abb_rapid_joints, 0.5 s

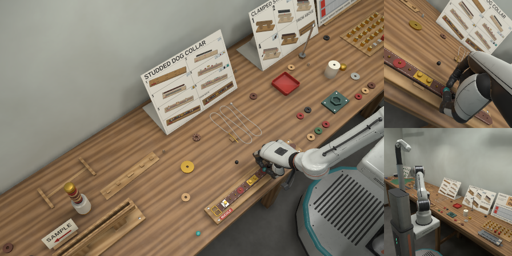R joints -65 27 110 -76 50 102, 426 478 33, 7 0 -100, 100 -3 7, 2, tips 24 50 155, 26 81 157, 9 64 89, -15 61 80, -31 59 73. Torso joints 513. Base. Camera 147 1127 1361, 40 -36 -85, -67 -74 0
MoveAbsJ [-65.0,27.3,109.9,-75.7,49.8,101.7], vmax, fine, tool0;
g_MoveTo 1.7;
Set_thumb [24.4,49.6,154.6];
Set_index [25.6,81.3,156.6];
Set_middle [9.4,63.9,89.5];
Set_ring [-14.7,60.7,79.5];
Set_little [-31.1,58.9,72.5];
Set_torso [512.6];
Set_base [0.0,0.0,0.0];

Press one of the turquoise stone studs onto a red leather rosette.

MoveAbsJ [-65.0,29.1,109.8,-76.9,49.1,103.9], vmax, fine, tool0;
g_MoveTo 0.0;
Set_thumb [26.4,61.6,149.6];
Set_index [27.7,69.4,150.5];
Set_middle [9.3,63.8,90.1];
Set_ring [-15.0,61.1,78.6];
Set_little [-30.5,58.9,72.8];
